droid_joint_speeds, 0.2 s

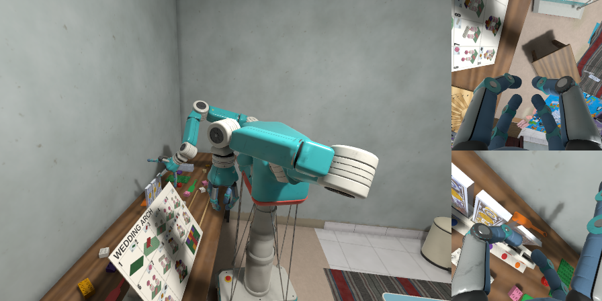R joints 107 31 -110 102 -125 71 30, 555 -101 210, 70 -17 -69, -24 -97 0, 20, tips 0 -16 111, 96 0 109, 0 17 111, -96 0 108. L joints 66 112 -42 128 -60 95 -89, 285 411 360, 0 0 -100, -62 -78 0, 23, tips 0 18 123, 18 0 123, 0 -18 123, -18 0 123. Torso joints 449. Base. Camera 348 931 710, -12 -93 -33, -99 12 3

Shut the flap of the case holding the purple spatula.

[-0.06, 0.02, 0.00, -0.20, 0.03, -0.14, -0.17, 0.84, 0.000, 0.000, 0.000, 0.000, 0.000, 0.000, 0.000, 0.000, 0.000, 0.000, 0.000, 0.000, 0.00, 0.00, 0.00, 0.00, 0.00, 0.00, 0.01, 0.82, 0.000, 0.000, 0.000, 0.000, 0.000, 0.000, 0.000, 0.000, 0.000, 0.000, 0.000, 0.000, 0.000, 0.000, 0.000, 0.00]
